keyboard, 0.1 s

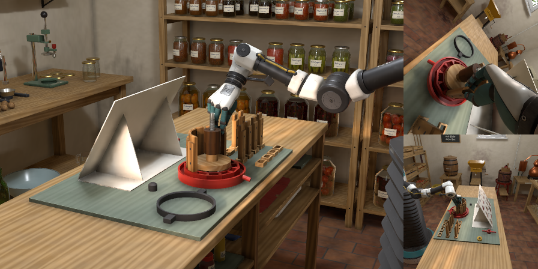R 62 487 1672, -19 98 9, -48 -1 -88, 7, tips 15 35 125, 24 57 126, 6 57 126, -10 43 56, -22 42 51. Base. Camera 639, 0 29 96, 100 0 0

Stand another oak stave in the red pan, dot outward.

> r8 e1 z8 thumb 0 -2 0 index 0 2 0 middle 0 2 0
